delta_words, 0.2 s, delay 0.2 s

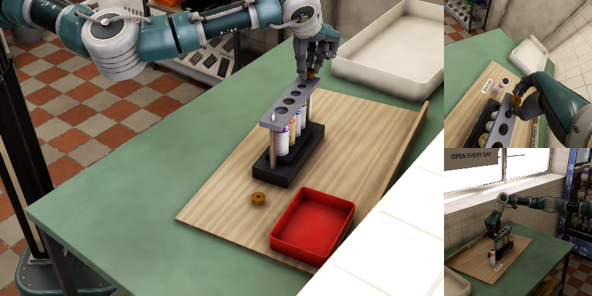R 149 567 979, -1 100 -1, 55 1 84, 24, tips 16 27 124, 24 65 125, 6 65 125, -10 42 56, -22 42 50. Base. Camera 748, -3 61 79, 100 5 0

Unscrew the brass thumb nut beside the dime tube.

R down 1 near 1 tipnear 1 cw 33 open 7t500497500i500504500m500505500r500500500l500500500 B500500500
